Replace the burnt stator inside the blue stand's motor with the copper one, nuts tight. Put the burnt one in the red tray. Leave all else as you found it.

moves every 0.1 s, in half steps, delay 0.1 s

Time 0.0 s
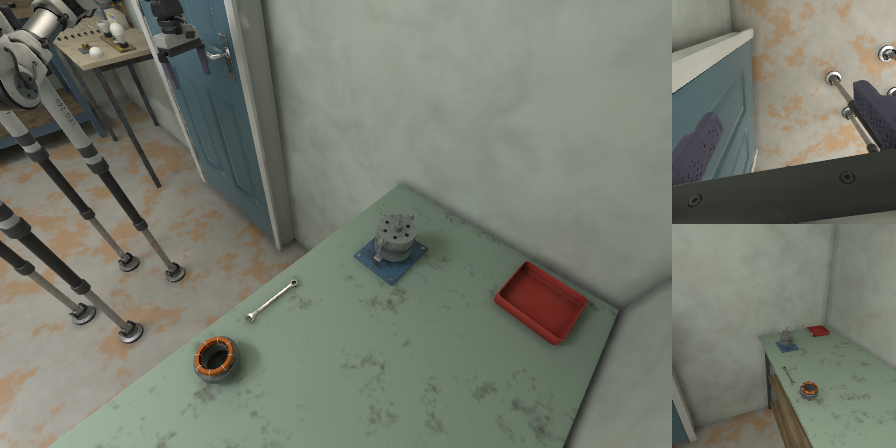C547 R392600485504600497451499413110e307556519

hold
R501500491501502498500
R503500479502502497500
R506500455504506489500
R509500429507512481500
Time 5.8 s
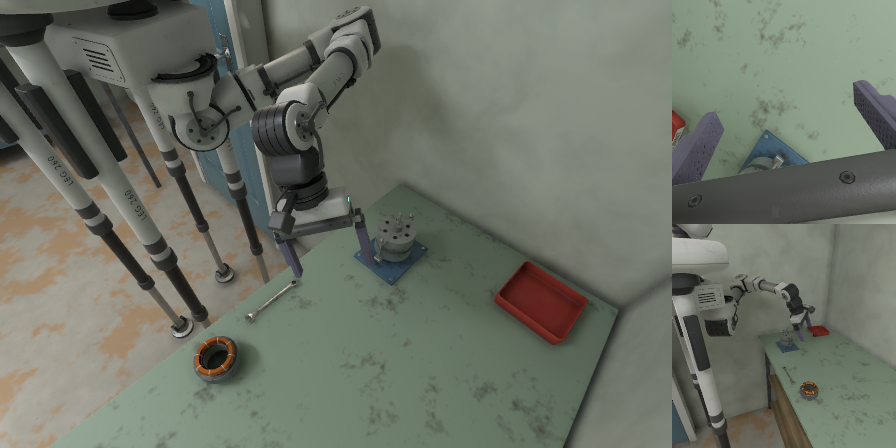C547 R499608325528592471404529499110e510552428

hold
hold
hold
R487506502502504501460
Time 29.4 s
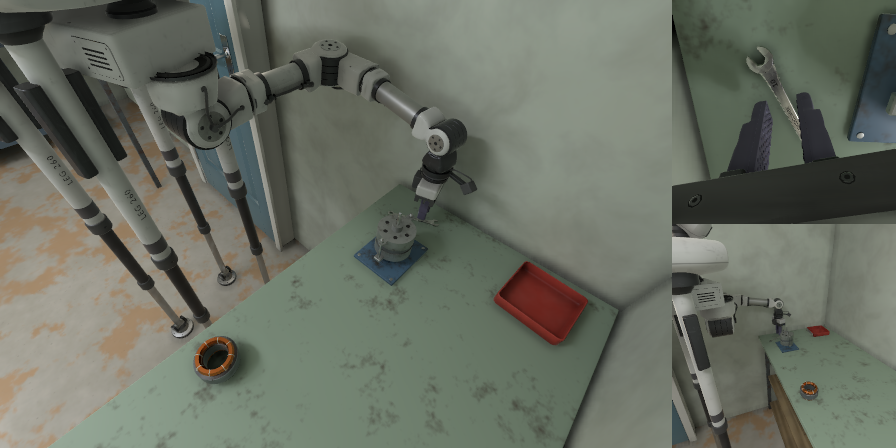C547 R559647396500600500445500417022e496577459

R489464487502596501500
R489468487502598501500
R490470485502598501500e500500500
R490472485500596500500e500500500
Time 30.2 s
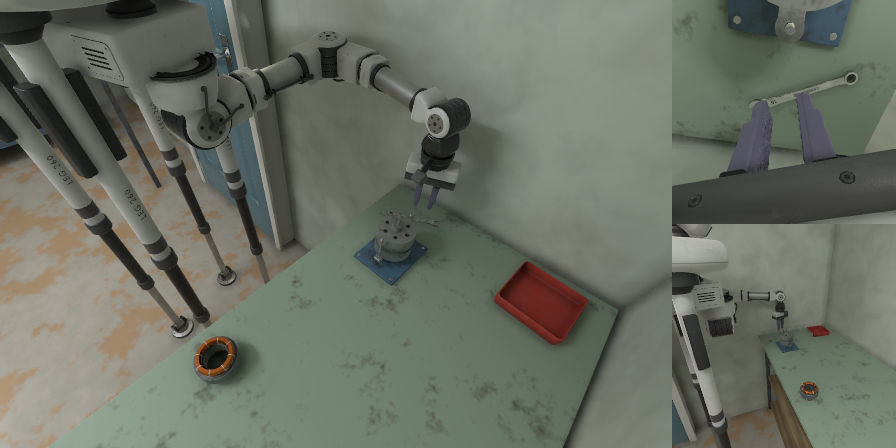C547 R554634389500600500411500546022e496572458

R489476484500596500500
R486476485502596501500
R485476482502598501500
R486476480500598500500e506506494
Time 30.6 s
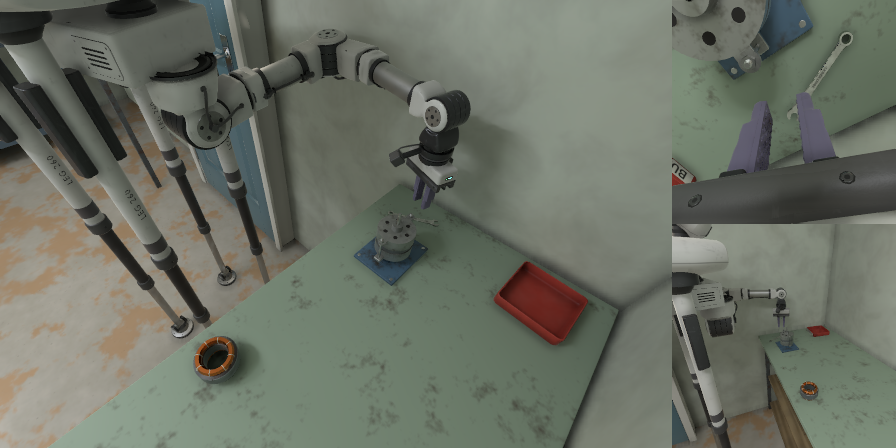C547 R551628386500600500465500594022e497570458

R483476478502596501500
R480478474502596501500
R479490473500594500500
R479506473500586500500
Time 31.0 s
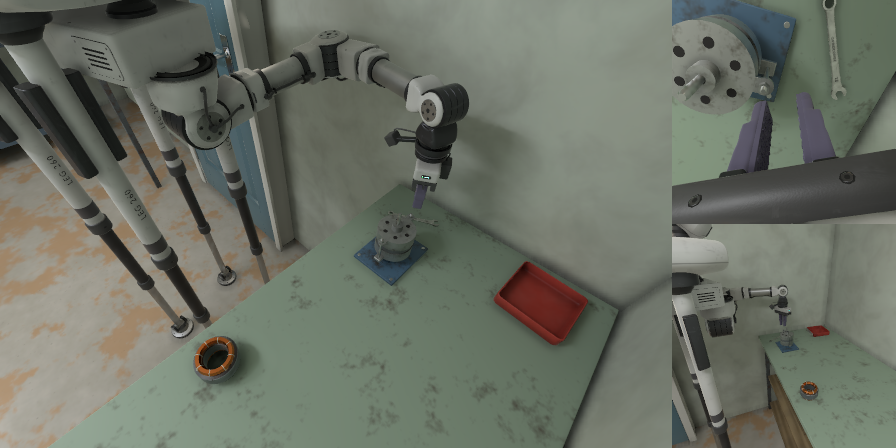C547 R547623381500600500537500593022e498570456

R487520483502562501500
R495526492502534501500
R498520499500514500500
hold
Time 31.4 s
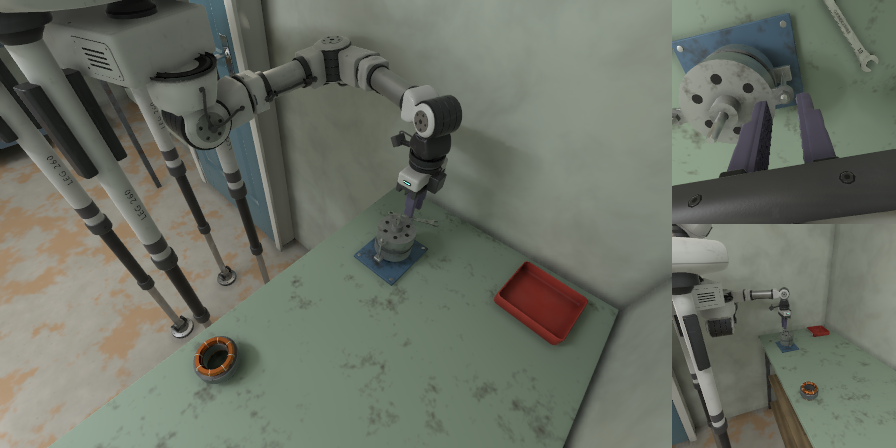C547 R545628378500600500570500571022e499573455

R500500500
hold
R500500500500498500493
R500506500
R500514500499500502500
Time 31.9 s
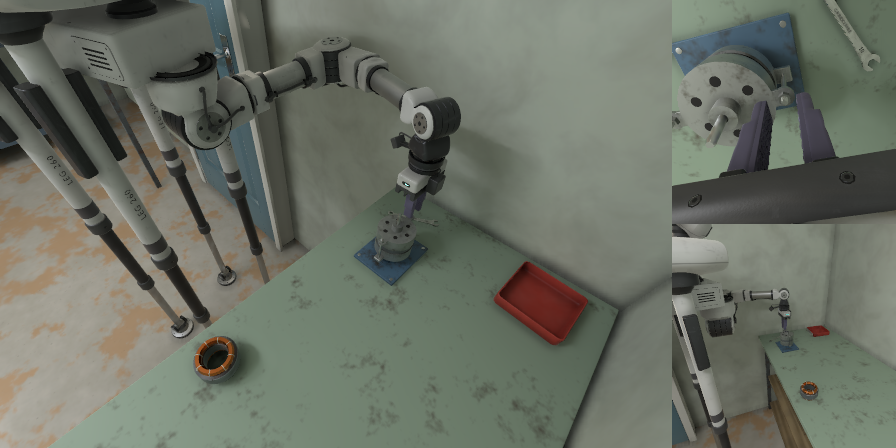C547 R545628378500600500570500572022e499574455

R500520500499502502500
R500520500
R499512502
R500504500
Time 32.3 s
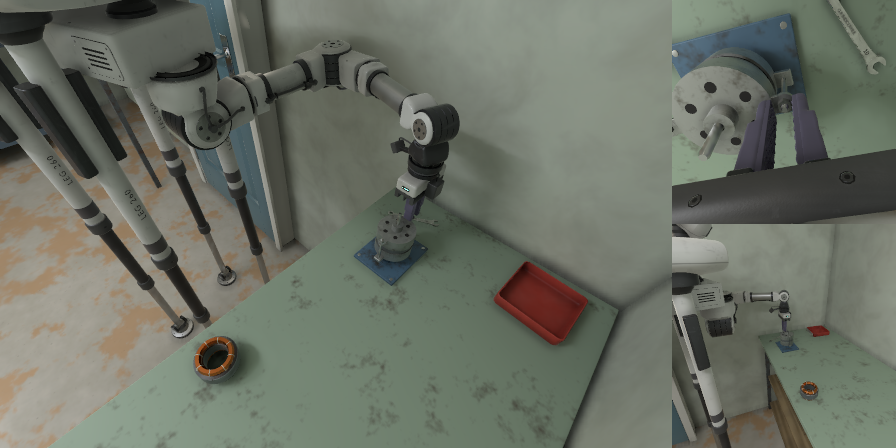C547 R545632378499600500570500571015e499575455

hold
hold
R500500500500500500492
R500500500500490500500
R500500500500452500500
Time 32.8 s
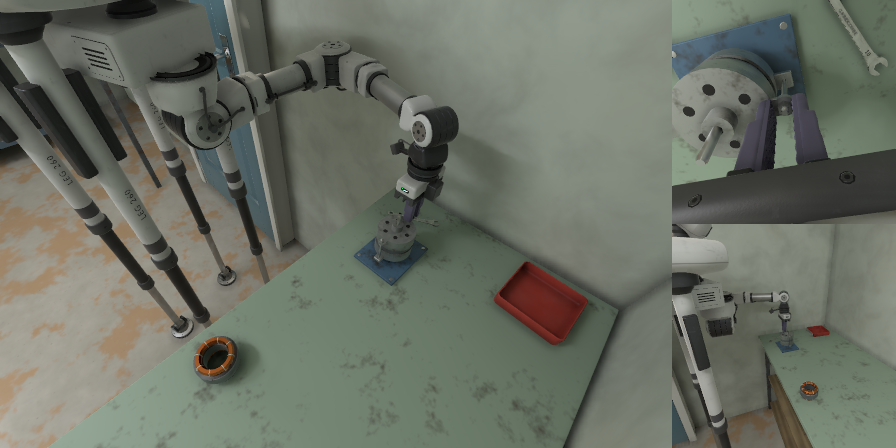C547 R545632378500600500570500571015e499576455

R500500500498412499500
R500500500498392499500
R500500500500388500497
R500500500500388500500
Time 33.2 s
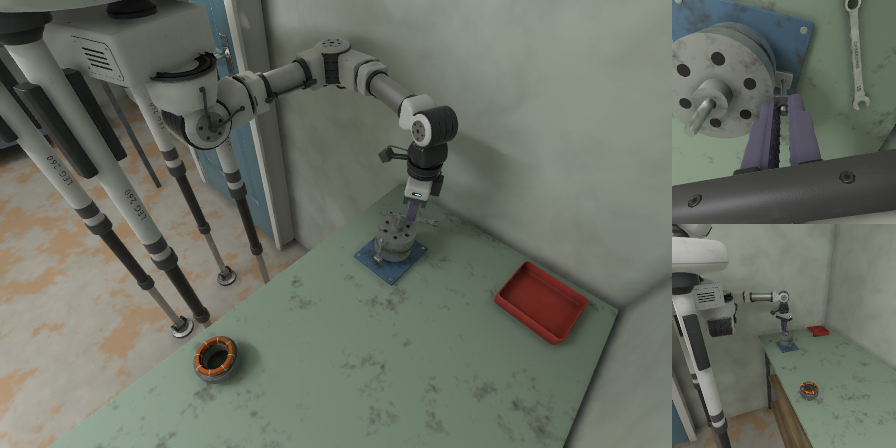C547 R545632378500600500522500598009e499574456

R498500499498388499500
R498500499498388499500
R499500497497388501500e500498500
R501500498497388501500
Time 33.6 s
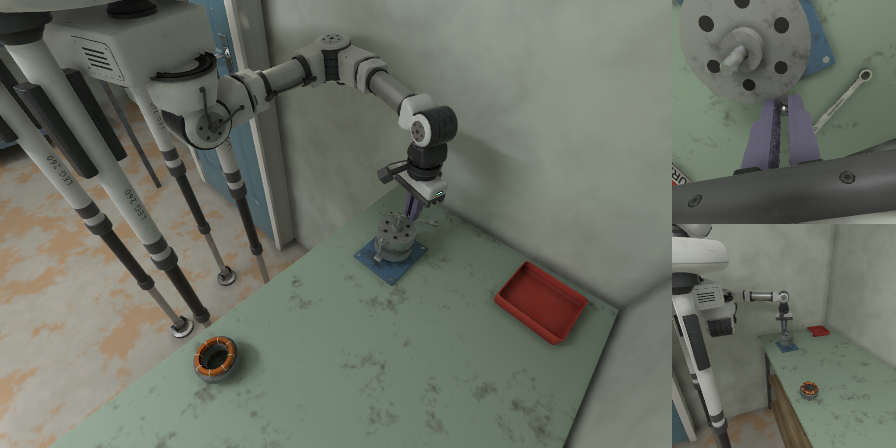C547 R545632378500600500441500581009e499572456

R501500498498388499500
R501498498498388499500
R501498498498390499500
R501498498498388499500
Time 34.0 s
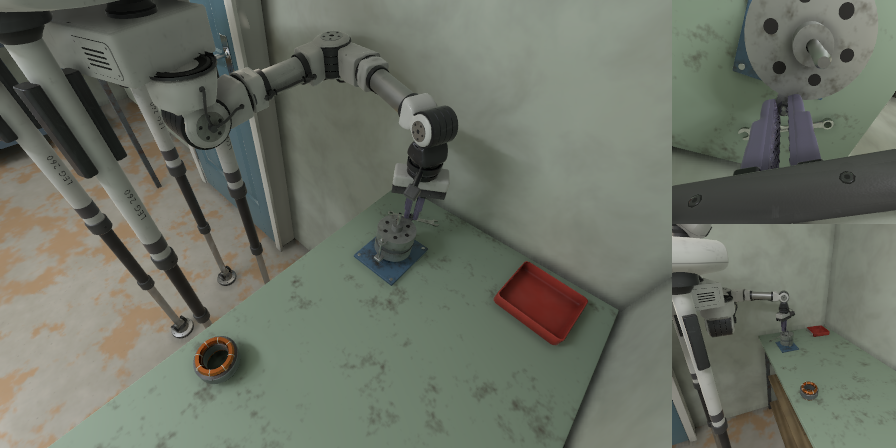C547 R545632378500600500400500510009e499570455

R501498498498388499500
R501498498499388497500
R501498498499388497500
R501498498498388499500
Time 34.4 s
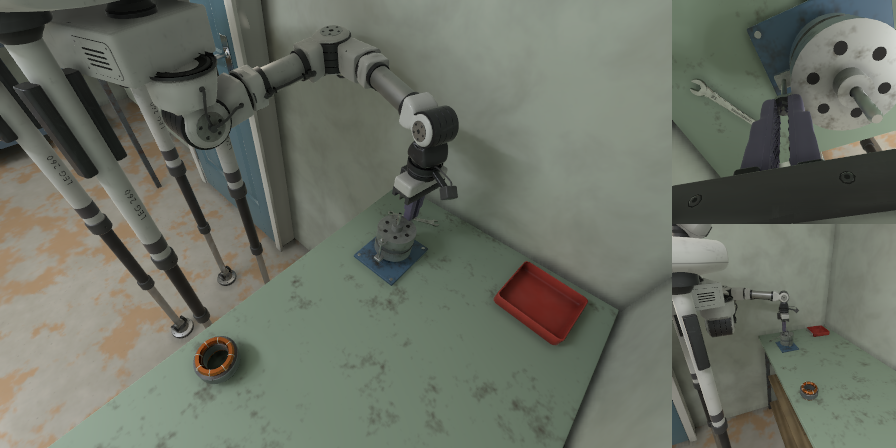C547 R544632378500600501426500432009e498567455

R503498499498388499500
R503498499499388497500e498490499
R503498499499388497500
R503498499498390499500
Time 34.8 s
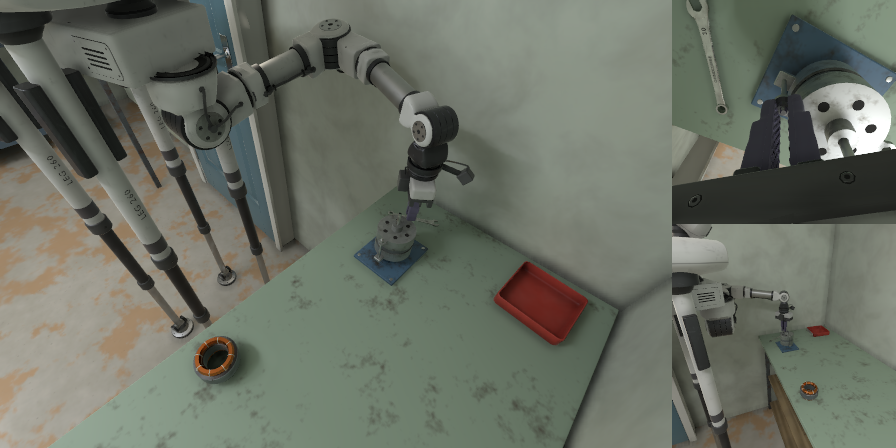C547 R544632378500600500512501401009e498564454

R503498499498390499500
R503498499499388497500
R502498501499388497500
R502498501498388499500
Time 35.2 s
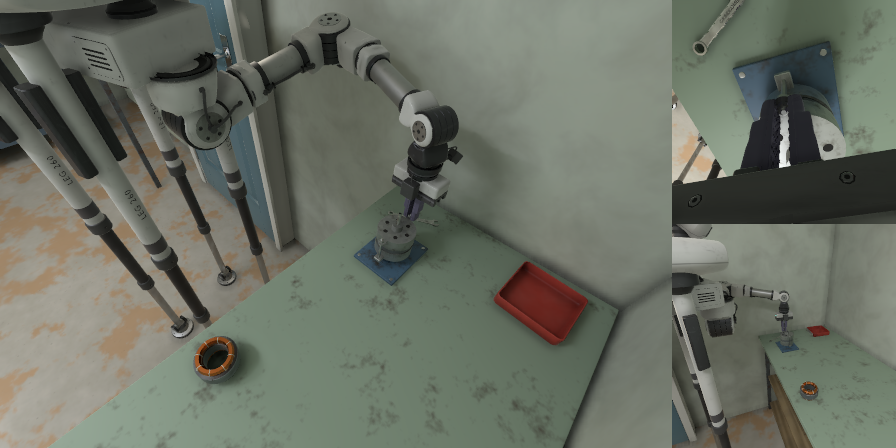C547 R544632378500600500576500435009e498561454

R502498501498396499500
R502498501500434500500
hold
hold
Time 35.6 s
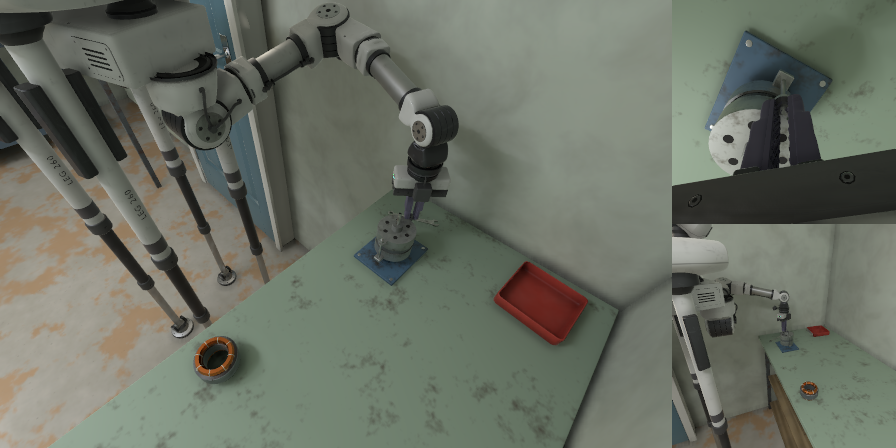C547 R544632378499600500600501499009e497556453

hold
R502498501501502498507
R502498501501510498500
R502498501500552500500
R502498501500596500500
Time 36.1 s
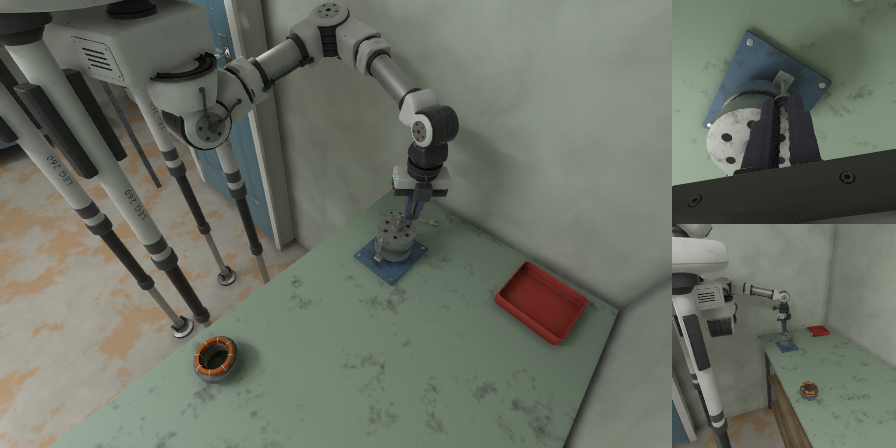C547 R544632378500600500600500498009e497556452

R500500500500616500500e502528508
R500502500503620499500
R500502500503620499500
R498500499502618501500
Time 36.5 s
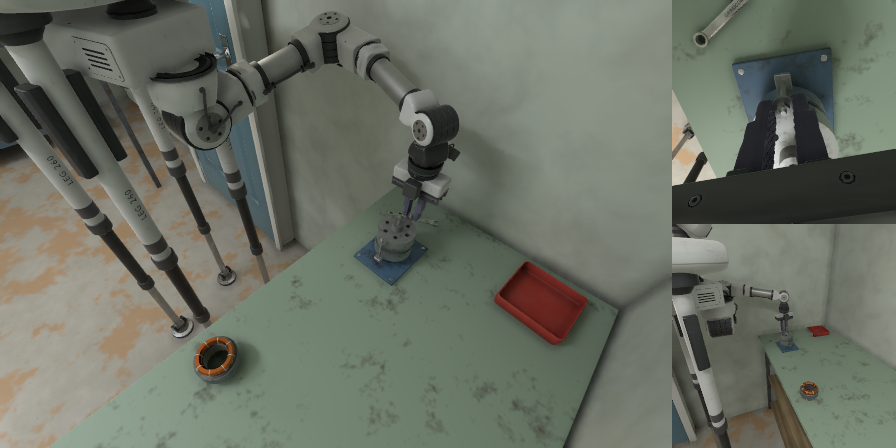C547 R545632378500600501559500419016e498562454

R498500499500618500500
R500500500500620500500
R502500501502620501500e502522504
R500500500502618501500
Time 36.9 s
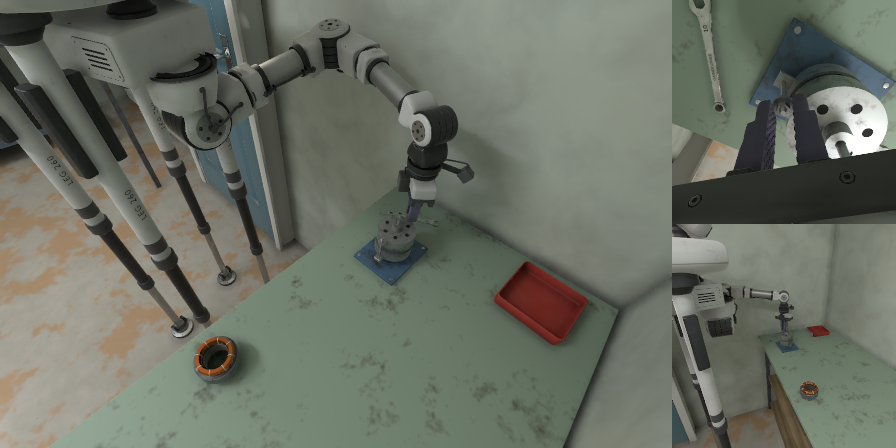C547 R545632378500600500485500401016e498565455

R500500500502618501500
R500500500500620500500
R500500500500620500500
R500500500500618500500
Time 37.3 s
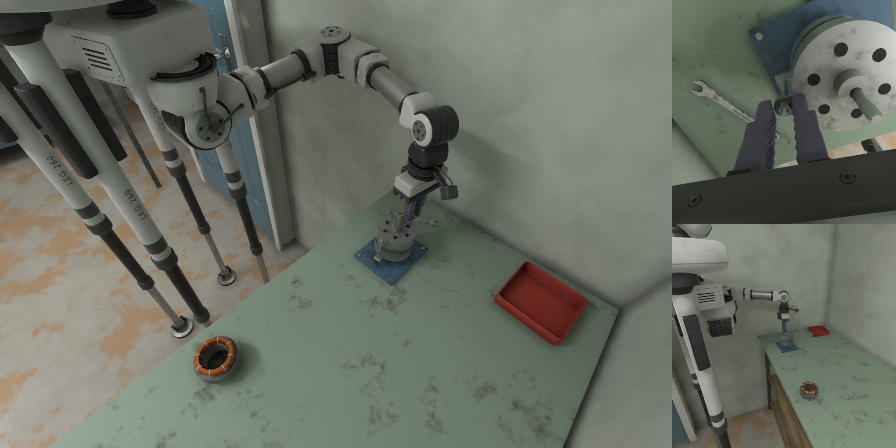C547 R545632378500600500408500460016e498569455

R500500500502618501500
R500502500503618499500
R500500500500620500500e502520501
R500500500500620500500
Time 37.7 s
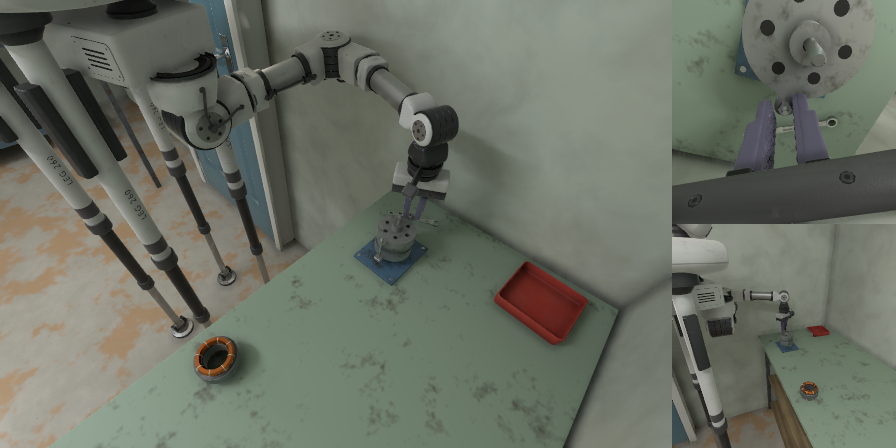C547 R545632378500600500407500536016e499571455

R500500500502618501500
R498500499502618501500
R500500500500620500500
R500500500501620498500
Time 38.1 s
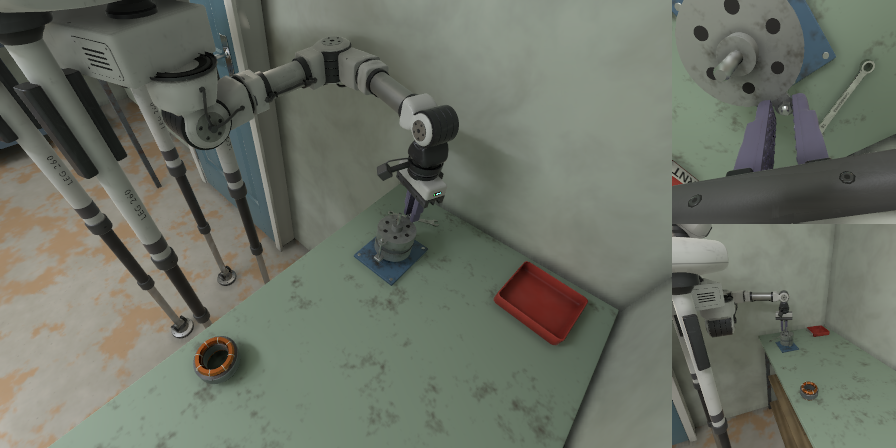C547 R545632378500600500471500596016e499574456

R500500500503618499500
R500500500502610501500
R500500500500570500500
R500500500500526500500
